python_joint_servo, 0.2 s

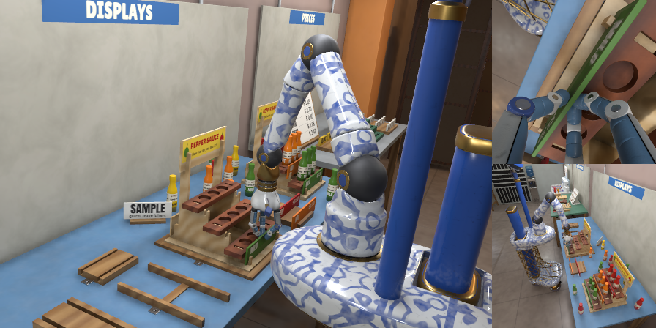R joints 38 36 12 130 -27 17 -3, 357 -161 72, -2 -1 -100, 100 1 -2, 3, tips 0 -15 147, 5 4 145, -7 4 145. Torso joints 593. Base. Camera -145 1007 715, 42 -85 -32, -88 -47 9
arm.servo_j([0.664, 0.628, 0.201, 2.269, -0.475, 0.299, -0.053])
arm.gripper.move(0.003)
arm.move_thumb(0.000, -0.015, 0.147)
arm.move_index(0.005, 0.004, 0.145)
arm.move_middle(-0.007, 0.004, 0.145)
torso.move(0.593)
base.move(0.000, 0.000, 0.000)

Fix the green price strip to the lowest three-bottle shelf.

arm.servo_j([0.658, 0.638, 0.194, 2.265, -0.479, 0.296, -0.050])
arm.gripper.move(0.006)
arm.move_thumb(0.000, -0.016, 0.146)
arm.move_index(0.007, 0.005, 0.145)
arm.move_middle(-0.009, 0.005, 0.145)
